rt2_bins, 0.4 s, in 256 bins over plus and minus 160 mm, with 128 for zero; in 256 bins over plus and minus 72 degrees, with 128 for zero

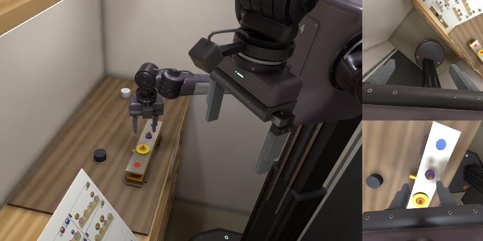R 352 -287 125, 0 0 -100, -100 10 0, 54. L 354 230 532, 0 0 -100, 19 -98 0, 110. Base. Camera 564 512 809, -31 -73 -61, -94 31 11

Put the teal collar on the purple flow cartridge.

0 104 47 115 128 128 119 111 128 128 128 128 128 128 0 128 128 128
